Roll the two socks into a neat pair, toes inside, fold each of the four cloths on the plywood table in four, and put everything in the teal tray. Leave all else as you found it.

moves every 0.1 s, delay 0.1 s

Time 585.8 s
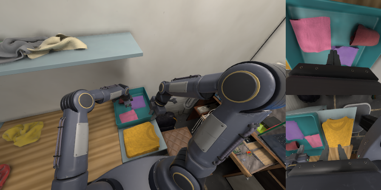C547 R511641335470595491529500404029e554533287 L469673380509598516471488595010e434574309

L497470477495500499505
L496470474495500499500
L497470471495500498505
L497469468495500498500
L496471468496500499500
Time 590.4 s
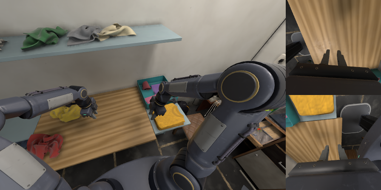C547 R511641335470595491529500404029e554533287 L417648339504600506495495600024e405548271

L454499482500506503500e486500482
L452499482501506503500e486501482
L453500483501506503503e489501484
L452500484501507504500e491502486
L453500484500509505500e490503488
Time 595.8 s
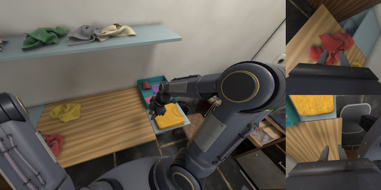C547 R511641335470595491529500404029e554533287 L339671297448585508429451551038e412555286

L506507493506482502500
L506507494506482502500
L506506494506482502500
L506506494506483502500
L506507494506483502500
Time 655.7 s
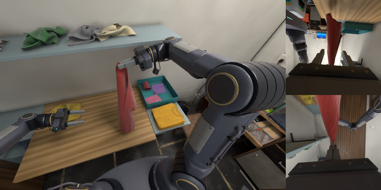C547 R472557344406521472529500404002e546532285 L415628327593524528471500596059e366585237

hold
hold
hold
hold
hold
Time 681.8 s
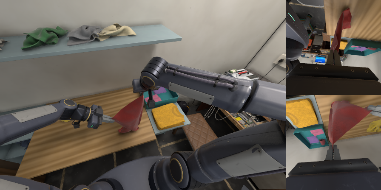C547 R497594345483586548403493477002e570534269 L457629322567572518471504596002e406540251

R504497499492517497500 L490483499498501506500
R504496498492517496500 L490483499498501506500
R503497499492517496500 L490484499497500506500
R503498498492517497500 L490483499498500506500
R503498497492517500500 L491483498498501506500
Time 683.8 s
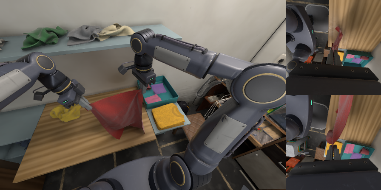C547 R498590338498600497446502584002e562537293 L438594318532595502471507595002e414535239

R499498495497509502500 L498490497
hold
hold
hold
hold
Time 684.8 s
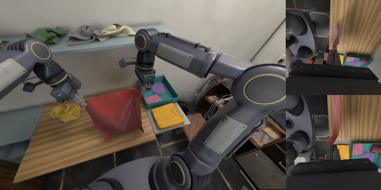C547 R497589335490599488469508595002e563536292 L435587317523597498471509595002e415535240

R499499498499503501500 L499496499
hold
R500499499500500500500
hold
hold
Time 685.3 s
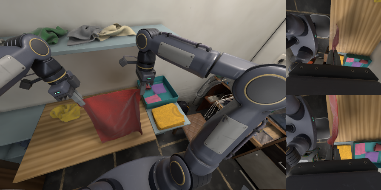C547 R497589335489599487471509595002e563536292 L435586317522598498471509595002e415535240

R501500499
hold
hold
hold
hold
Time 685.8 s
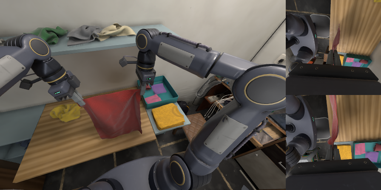C547 R497589335489599487471509595002e563536292 L435586317522598498471509595002e415535240

hold
hold
hold
hold
hold
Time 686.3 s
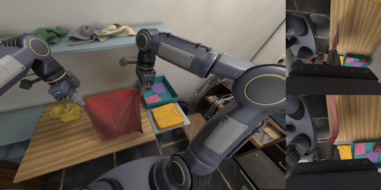C547 R497589335489599487471509595002e563536292 L435586317522598498471509595002e415535240

hold
hold
hold
hold
hold
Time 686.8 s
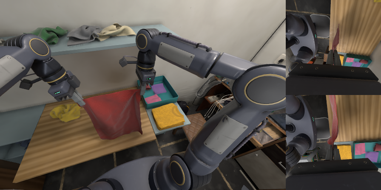C547 R497589335489599487471509595002e563536292 L435586317522598498471509595002e415535240

hold
hold
hold
hold
hold
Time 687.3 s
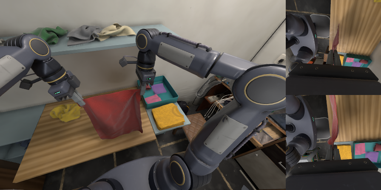C547 R497589335489599487471509595002e563536292 L435586317522598498471509595002e415535240

hold
hold
hold
hold
hold
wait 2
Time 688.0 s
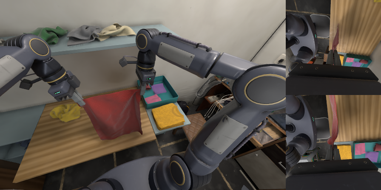C547 R497589335489599487471509595002e563536292 L435586317522598498471509595002e415535240

hold
hold
hold
hold
hold
R506500483498500499500 L504501483498500499500
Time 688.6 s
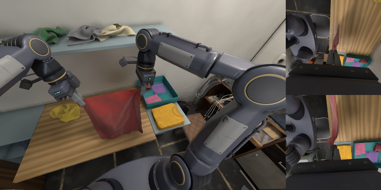C547 R497589335489599487471509595002e563536292 L435586317522598498471509595002e415535240

R511502468496500499500 L508502468495500498500
R513503462495500499500 L510503461494500498500
R512505464494500498500 L509505464494500498500
R510509467492500498500 L508509467493500498500
R509513467491500498500 L509513468492500498500
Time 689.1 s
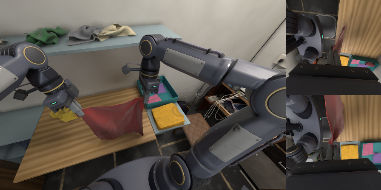C547 R502590322491598481471516594002e566535283 L439587304525597491471516594002e416534231

R509517471492500498500 L509517471492501498500
R507520476493500497500 L507520476492501498500
R505523482495500498500 L505524483495500498500
R504526488 L503526488
R503528491499500500500 L502529491499500500500
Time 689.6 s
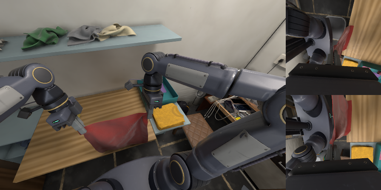C547 R506602308495595468472530591002e568534277 L443599290528593479472529592002e418534225

R502530493 L502530493499500500500
R502533495499500500500 L502533495
R501534496 L501533496
R500534498 L501534498
R500535500 L500535500500500500500
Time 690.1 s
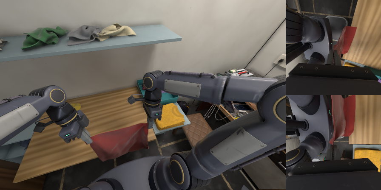C547 R507617305496594466472531591002e567534280 L443614287529593477472531591002e417534227

R500536501 L500536501
R500536501e497507526 L500536501
R500533501 L499534501
R500533502 L499533502
R499531506501500500500 L499530505501500500500
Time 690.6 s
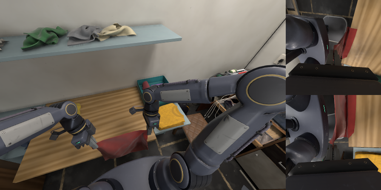C547 R506637306495594466472531591002e564538295 L443635288529593477473531591002e414535240

R497529509502500500500 L498529509502500501500
R496527514503500499500 L495527514503500501500
R495526519503500499500 L494526519e489510531
R493524524503500500500 L493525523502500501500e488513532
R493523525503500500500 L493523525503500501500e491514531
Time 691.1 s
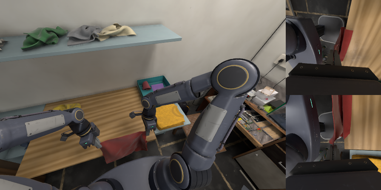C547 R505651312496595469472529592002e560543308 L441649294528594480472528592002e410538253

R494522526503500500500 L493521525503500501500
R493521527503500500500 L493521526503500501500
R492520527503499500500 L492521527503500501500
R492519527504499499500e489517522 L492519527
R492518528e490518521 L492518527502500501500
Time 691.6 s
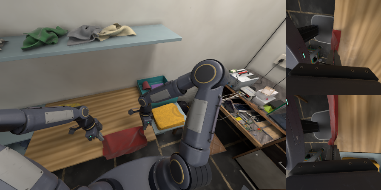C547 R500664326497596473472525593002e553551320 L437661308527595484472524593002e406546268

R492518531503501500500 L491518530503500501500
R492517532503500500500 L491517531503500501500
R491516532503500500500 L491516532503500500500
R490515533503500500500 L491515533503500500500
R490514533503500500500 L490514533503499501500
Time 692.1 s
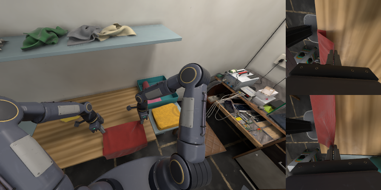C547 R496673343498598478472520594002e547561330 L432670324526596487472520594002e404556281

R491513532503500500500e491520514 L490513532503499501500
R491512532503500500500e491521514 L491512532503500501500
R491511533503500500500e490521513 L491511532
R491509531503500500500 L491509531503500501500
R492509530503500500500 L491508530503500501500
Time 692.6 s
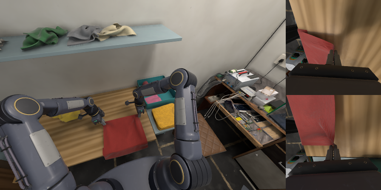C547 R490681362498599483471516595002e540573338 L426678344524597491471516595002e404568293

R492508530504500500500 L491508530503500501500e499521514
R492507530 L492508530503500501500e499522514
R491506530503500500500 L491507530503500501500
R491507531503500500500 L491507531503500501500
R491507532503500500500 L492507531
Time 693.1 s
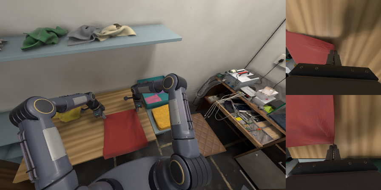C547 R486685377498599487471512595002e535581342 L422683358523597496471511595002e404577299

R491507533503500500500 L491506532503500501500
R491506533504500499500 L491506533503500501500
R490506535505500499500 L490506535504500501500
R490506536505500499500 L490507536505500501500
R491506534505500499500 L490506534505500501500
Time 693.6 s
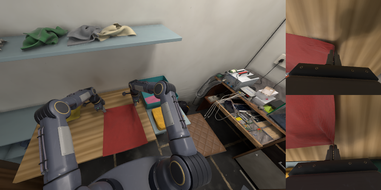C547 R480690397499600494471506596002e523599345 L416687378522598501471506596002e409595309

R491504532505500500500 L491505531504500502500
R493503525504500500500 L493503524503500502500
R497501512 L497501512502500501500
R500499503502500500500
hold
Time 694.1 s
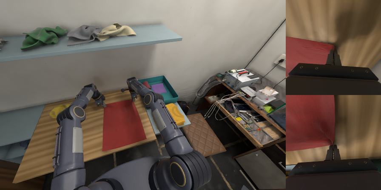C547 R476692409500600499471501596002e514612343 L412689390520598505471501596002e414607313

hold
hold
hold
L500499498
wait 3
R500499500500500500511 L500498500501500500511
R500499502500500500525 L500498502501500500525
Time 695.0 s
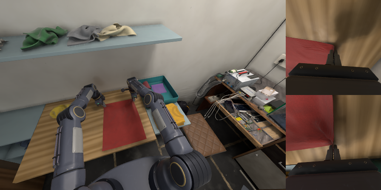C547 R476692410500600500471500596002e513613343 L412689390520598506471500596002e414607313

R499499502 L499499502
R500499501500500500538 L500500502500500500538
R500499499
R500498499501500500532 L501497500500500500522
R501490498502500500500 L501488498
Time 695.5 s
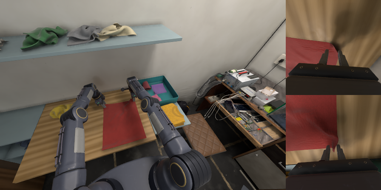C547 R475692411500600499471501596029e509620341 L412689392520598506471500596039e415611314

R502482497503500501509 L501481497500500500506
R503472495504500501500 L501473497
R502466494505500502500e521456503 L501471497
R501471495e515471500 L501477497
R501485497 L501488497
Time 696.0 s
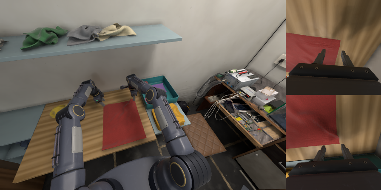C547 R476681411498600505471495596052e518601344 L412679392520598506471500596052e414603313

R501497498
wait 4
R500499498
hold
hold
R501497498 L501499498
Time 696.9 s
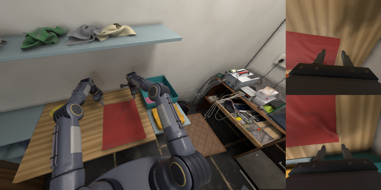C547 R476677410498600506471494596052e520597344 L412676391520598506471500596052e414601312

R503489492500500503500 L501498494501500496500
R506480485499499507500 L501496488503500492500
R510475476498499509500 L500495480504500490500
R513476469497499509500 L501496473503501489500
R514478464497499508500 L502497469503501490500
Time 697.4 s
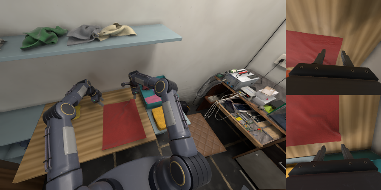C547 R479670403488599504471493595052e533582342 L412675386531595510471499596052e404592305

R516478461497500508500e541468487 L503497467503501490500e468483473
R515477460497500509500 L503497467503500490500
R514477462497499509500 L503499469503500489500
R511476466495499510500 L505501472503501490500
R510475469494499510500 L505502474502502491500
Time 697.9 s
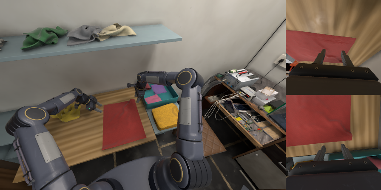C547 R486659386474597500471492595052e550568335 L413675371546588514472499596052e391586294

R510474471494499511500 L505505475502502491500
R509474470494500511500 L505509474502502491500
R509473471494500511500 L505512474502502491500
R508473471494499511500e527493482 L505513474502502491500
R508472472494499511500e526494481 L505516474502501491500
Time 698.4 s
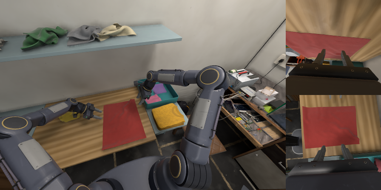C547 R491644369455588489472497596052e570559323 L416679357562577516475499597052e380589282

R507474474494499510500e521494482 L506515476501501492500
R505483483e512496489 L504510485501501495500
R502493493498500502500 L502503494
R500499499
hold
